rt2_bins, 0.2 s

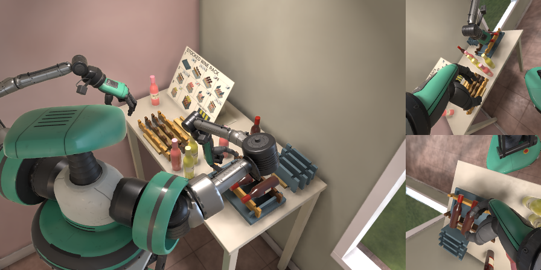R 431 -272 182, 36 -86 -38, -51 16 -84, 42, tips 15 18 124, 24 75 125, 6 75 125, -10 40 66, -22 39 59. L 395 153 331, 1 1 -100, -41 91 0, 41, tips 15 -19 124, 24 -75 125, 6 -75 125, -10 -40 66, -22 -39 59. Base. Camera -345 -430 1093, 67 24 -70, 34 -94 1

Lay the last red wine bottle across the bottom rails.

0 128 128 128 128 128 128 143 128 128 128 128 128 128 128 128 128 128 128 128 128 128 128 128 128 128 128 128 128 146 128 128 128 128 128 128 128 128 128 128 128 128 128 128 128 151 131 129
